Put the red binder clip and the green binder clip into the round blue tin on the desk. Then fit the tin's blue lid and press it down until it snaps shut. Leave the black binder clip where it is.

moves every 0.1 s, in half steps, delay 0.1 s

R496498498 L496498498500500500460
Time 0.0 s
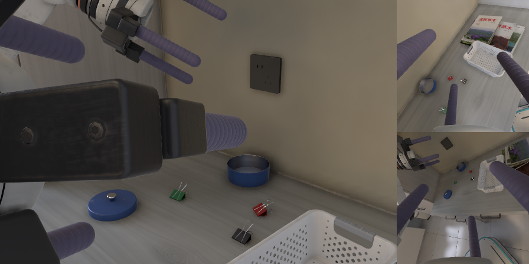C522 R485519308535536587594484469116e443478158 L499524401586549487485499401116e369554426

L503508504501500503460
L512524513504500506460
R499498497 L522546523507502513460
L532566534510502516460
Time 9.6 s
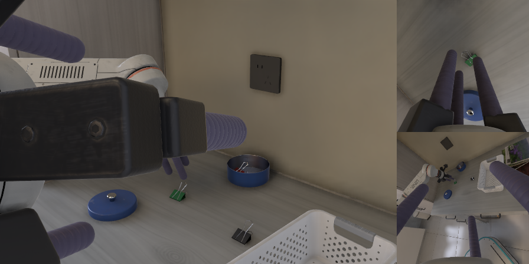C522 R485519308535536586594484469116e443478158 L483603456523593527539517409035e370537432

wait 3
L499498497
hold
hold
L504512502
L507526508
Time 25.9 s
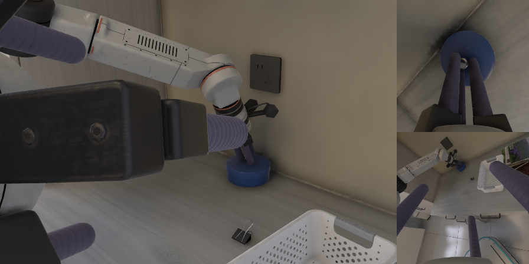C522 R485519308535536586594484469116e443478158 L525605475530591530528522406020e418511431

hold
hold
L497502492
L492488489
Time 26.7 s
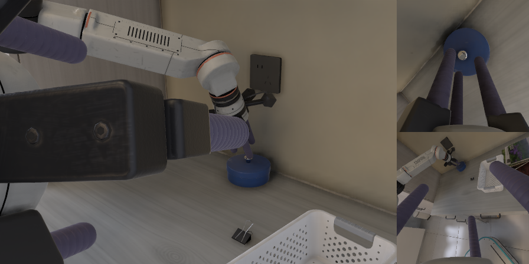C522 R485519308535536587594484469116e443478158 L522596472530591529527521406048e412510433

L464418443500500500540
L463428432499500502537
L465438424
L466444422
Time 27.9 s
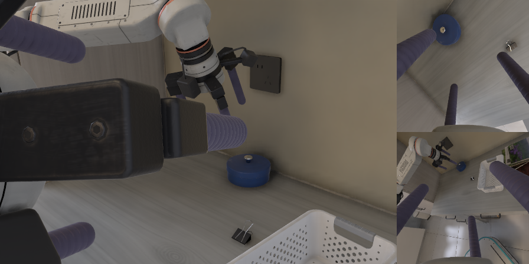C522 R485519308535536586594484469116e443478158 L508569444530591529527521406116e391518436

hold
hold
hold
hold
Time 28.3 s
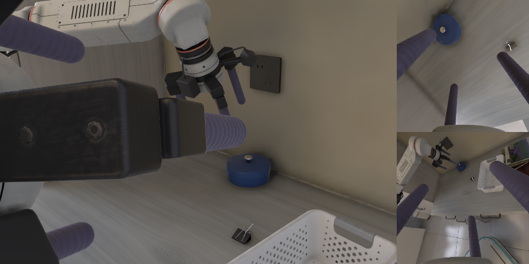C522 R485519308535536586594484469116e443478158 L508568444530591529527521406116e391518436

hold
hold
hold
hold
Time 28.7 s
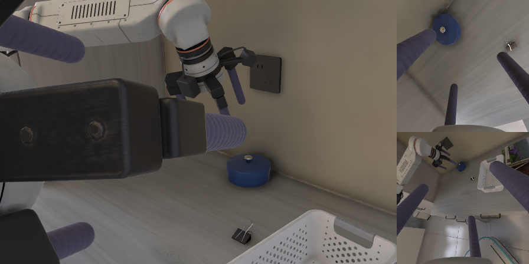C522 R485519308535536586594484469116e443478158 L508569444530591529527521406116e391518436

done
